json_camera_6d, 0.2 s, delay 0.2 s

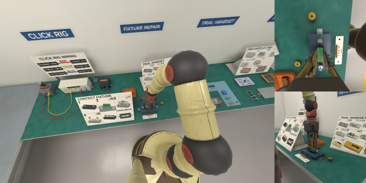R 105 135 946, 0 51 86, 15 85 -50, 23. Base. Camera 939, 0 -50 -87
{"arm": {"position": [0.105, 0.135, 0.946], "rotation": [0.988, -0.134, 0.077, 0.154, 0.852, -0.500], "gripper": 0.023}, "base": [0.000, 0.000, 0.000]}

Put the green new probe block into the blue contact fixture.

{"arm": {"position": [0.105, 0.136, 0.947], "rotation": [0.988, -0.134, 0.077, 0.154, 0.851, -0.502], "gripper": 0.017}, "base": [0.000, 0.000, 0.000]}
